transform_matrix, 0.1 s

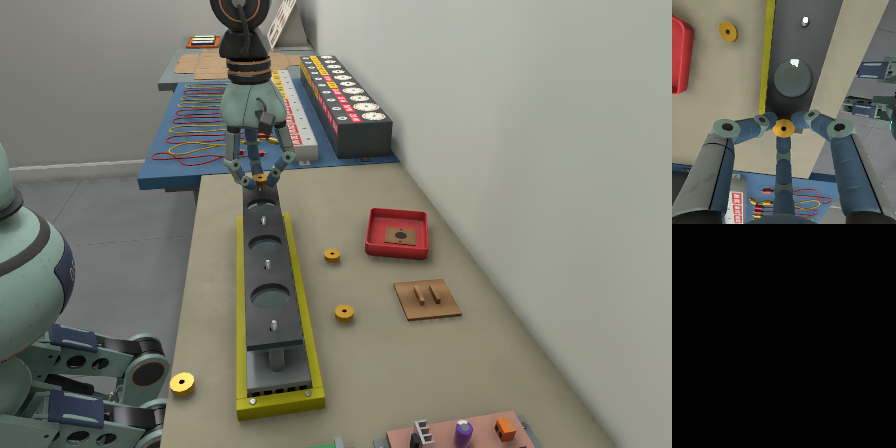R 342 -130 108, 1 -1 -100, -79 62 -1, 19, tips 0 -17 146, 15 9 145, -15 8 145. Base. Camera 142 -744 414, 41 75 -52, 88 -47 1
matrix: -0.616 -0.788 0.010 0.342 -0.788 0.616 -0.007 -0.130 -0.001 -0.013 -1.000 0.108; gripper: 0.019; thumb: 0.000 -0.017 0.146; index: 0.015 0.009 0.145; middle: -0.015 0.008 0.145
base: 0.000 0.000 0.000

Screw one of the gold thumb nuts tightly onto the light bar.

matrix: -0.616 -0.787 0.009 0.342 -0.787 0.616 -0.007 -0.130 0.000 -0.012 -1.000 0.104; gripper: 0.004; thumb: 0.000 -0.004 0.140; index: 0.001 0.000 0.138; middle: -0.001 0.000 0.138
